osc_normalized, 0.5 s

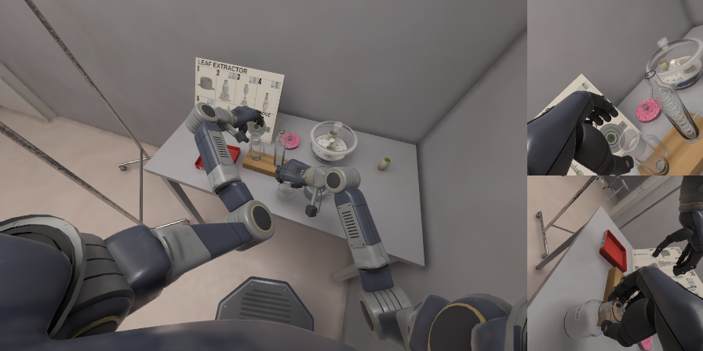R 488 -20 108, 32 8 -95, 32 93 19, 28, tips 15 23 124, 21 65 126, 4 67 125, -12 59 122, -28 61 109. L 633 121 197, 28 -18 -94, -80 51 -33, 64, tips 15 -8 125, 21 -86 125, 4 -86 125, -12 -87 122, -27 -89 109. Base. Camera 105 10 705, 56 8 -83, 14 -99 0

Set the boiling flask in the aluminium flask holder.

[0.080, -0.259, 0.293, -0.002, 0.015, 0.014, 0.73, 0.000, 0.000, 0.000, 0.000, 0.000, 0.000, 0.000, 0.000, 0.000, 0.000, 0.000, 0.000, 0.000, 0.000, 0.000, 0.028, -0.023, -0.006, -0.007, -0.010, -0.021, -0.34, 0.000, 0.000, 0.000, 0.000, 0.000, 0.000, 0.000, 0.000, 0.000, 0.000, 0.000, 0.000, 0.000, 0.000, 0.000, 0.000, 0.000, 0.000]
